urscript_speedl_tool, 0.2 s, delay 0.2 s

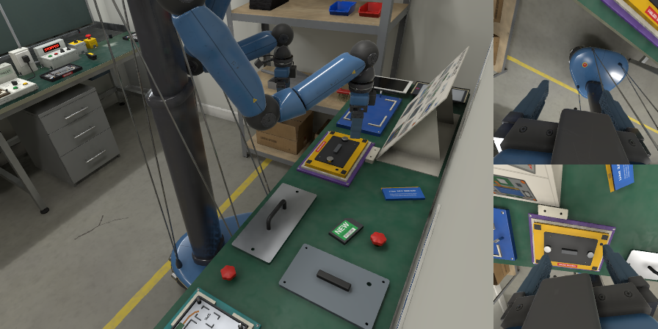R 288 586 916, 0 100 0, -24 0 -97, 94. L 88 597 1172, 0 100 0, -24 0 -97, 94. Base. Camera 1537, -5 61 79, 100 9 0

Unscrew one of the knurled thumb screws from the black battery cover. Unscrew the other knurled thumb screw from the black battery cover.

speedl(in_tool([-0.061, 0.031, 0.059, 0.00, 0.00, 0.36]), a=5) # right
rq_move(109) # right
speedl(in_tool([0.091, 0.041, 0.018, 0.00, 0.00, 1.54]), a=5) # left
rq_move(109) # left
set_base([0.000, 0.000, 0.00])
